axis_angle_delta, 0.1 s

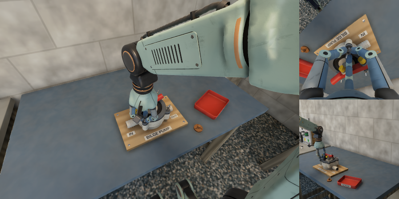R 332 75 131, 0 0 -100, 89 45 0, 11, tips 0 -15 146, 10 6 146, -12 7 146. Base. Camera 54 177 546, 62 -28 -73, -41 -91 0

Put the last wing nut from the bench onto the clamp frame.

position: 0.1 0.1 -0.4; gripper: 0.0; thumb: 0.0 0.4 -0.2; index: 0.0 -0.2 -0.1; middle: 0.1 -0.3 -0.1
